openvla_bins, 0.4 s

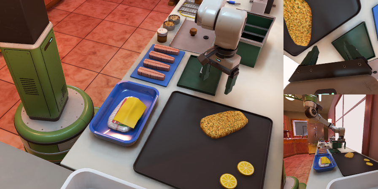R 250 -40 962, -1 72 70, -68 -51 52, 84. Base. Camera 1559, 0 -72 -69

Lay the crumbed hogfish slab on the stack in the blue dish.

140 180 77 127 164 164 254 128 128 128
